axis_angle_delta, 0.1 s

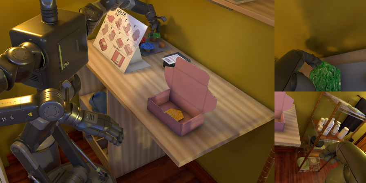R 372 -278 1130, 8 24 -97, 91 38 17, 80, tips 15 -1 124, 21 94 126, 4 95 126, -13 95 122, -28 96 107. L 123 902 959, -9 1 -100, -11 -99 0, 82, tips 15 0 125, 23 -98 127, 6 -96 125, -10 -42 56, -22 -41 51. Base. Camera 710 -866 1797, -30 76 -58, 92 39 4

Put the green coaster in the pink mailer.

right position: 0.0 0.0 0.0; rotation: 0.97 -0.22 0.02 0.1; gripper: 8.0; thumb: 0.0 0.0 0.0; middle: 0.0 0.0 0.0; ring: 0.0 0.1 0.0; little: 0.0 0.1 0.0
left position: 0.9 -1.0 4.2; rotation: -0.11 -0.20 -0.97 2.6; gripper: 6.7; thumb: 0.0 -1.7 0.1; index: -0.1 0.4 0.1; middle: 0.0 1.3 0.0; ring: 0.0 -0.1 -0.1; little: 0.0 -0.1 -0.1
